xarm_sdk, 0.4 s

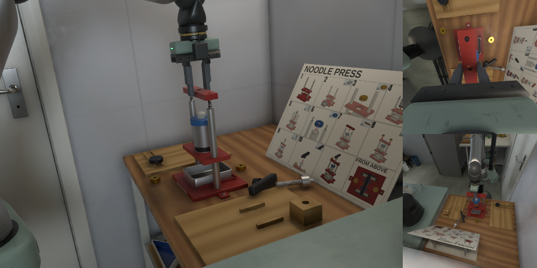R 557 -149 252, 0 0 -100, 94 -33 0, 32. Base. Camera 10 -795 395, 61 73 -29, 74 -66 -10
arm.set_servo_cartesian([557.4, -149.2, 252.1, -179.9, -0.1, 70.5])
arm.set_gripper_position(246)
base.move(0.0, 0.0, 0.0)

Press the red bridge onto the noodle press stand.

arm.set_servo_cartesian([557.3, -149.5, 244.0, -179.9, -0.1, 70.5])
arm.set_gripper_position(167)
base.move(0.0, -0.1, 0.0)
